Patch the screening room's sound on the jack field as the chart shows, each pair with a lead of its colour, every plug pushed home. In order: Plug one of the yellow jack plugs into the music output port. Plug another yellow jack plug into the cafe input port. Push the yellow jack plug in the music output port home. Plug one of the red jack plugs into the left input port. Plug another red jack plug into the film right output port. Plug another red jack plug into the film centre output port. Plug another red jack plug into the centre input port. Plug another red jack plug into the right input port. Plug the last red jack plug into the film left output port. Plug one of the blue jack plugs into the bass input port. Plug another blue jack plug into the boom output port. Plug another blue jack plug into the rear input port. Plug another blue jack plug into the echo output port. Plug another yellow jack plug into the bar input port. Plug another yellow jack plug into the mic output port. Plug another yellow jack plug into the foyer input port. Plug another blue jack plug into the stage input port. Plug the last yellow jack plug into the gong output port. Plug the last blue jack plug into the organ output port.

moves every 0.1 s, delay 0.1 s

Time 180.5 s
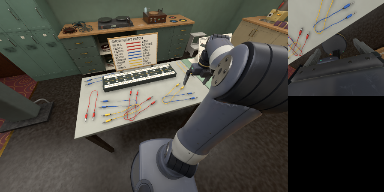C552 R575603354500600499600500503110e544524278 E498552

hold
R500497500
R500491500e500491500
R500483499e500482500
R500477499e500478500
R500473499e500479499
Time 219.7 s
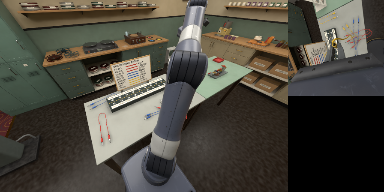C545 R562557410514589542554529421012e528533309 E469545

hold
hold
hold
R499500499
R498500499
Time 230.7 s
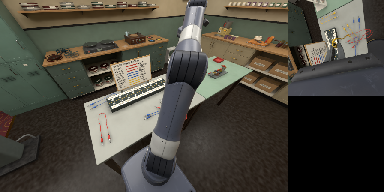C545 R561557410514589543554529421012e528532309 E469545

hold
hold
hold
hold
hold
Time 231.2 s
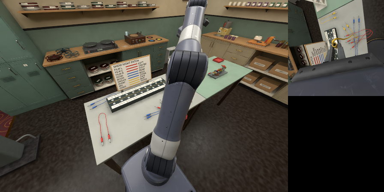C545 R561557410514589543554529421012e528532309 E469545

hold
hold
hold
hold
hold
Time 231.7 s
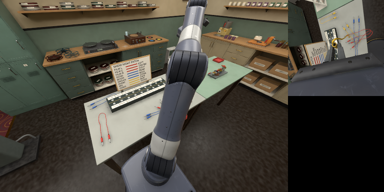C545 R561557410514589543554529421012e528532309 E469545

hold
hold
hold
hold
hold
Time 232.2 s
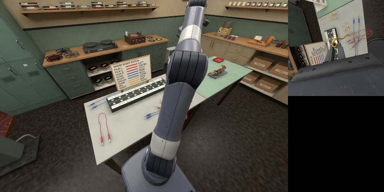C545 R561557410514589543554529421012e528532309 E469545

hold
hold
hold
hold
hold
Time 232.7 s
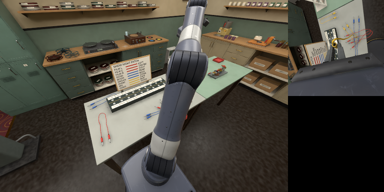C545 R561557410514589543554529421012e528532309 E469545

hold
hold
hold
hold
hold
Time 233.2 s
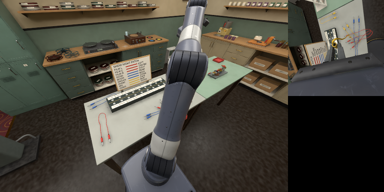C545 R561557410514589543554529421012e528532309 E469545

hold
hold
hold
hold
hold
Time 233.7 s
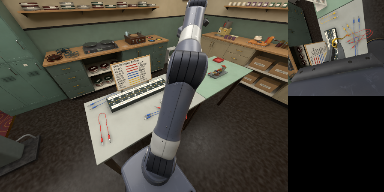C545 R561557410514589543554529421012e528532309 E469545

hold
hold
hold
hold
hold
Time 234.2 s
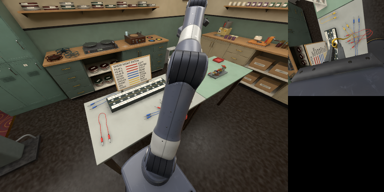C545 R561557410514589543554529421012e528532309 E469545

hold
hold
hold
hold
hold
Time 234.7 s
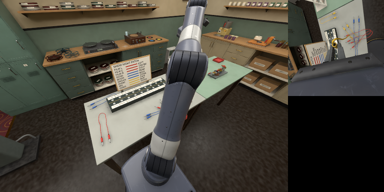C545 R561557410514589543554529421012e528532309 E469545

hold
hold
hold
hold
hold
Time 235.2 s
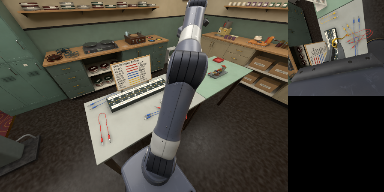C545 R561557410514589543554529421012e528532309 E469545

hold
hold
hold
hold
hold
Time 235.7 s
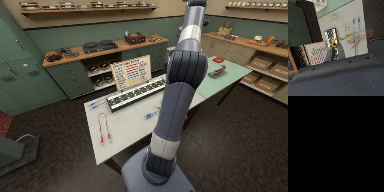C545 R561557410514589543554529421012e528532309 E469545

hold
hold
hold
hold
hold
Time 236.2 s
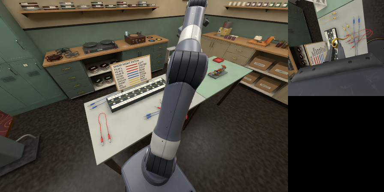C545 R561557410514589543554529421012e528532309 E469545

hold
hold
hold
hold
hold
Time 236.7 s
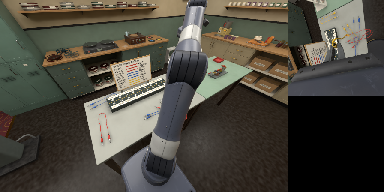C545 R561557410514589543554529421012e528532309 E469545

hold
hold
hold
hold
hold
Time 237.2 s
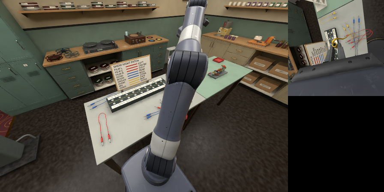C545 R561557410514589543554529421012e528532309 E469545

hold
hold
hold
hold
hold
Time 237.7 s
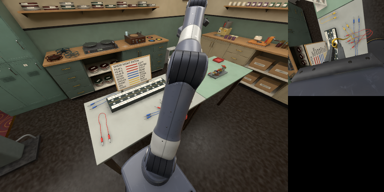C545 R561557410514589543554529421012e528532309 E469545

hold
hold
hold
hold
hold
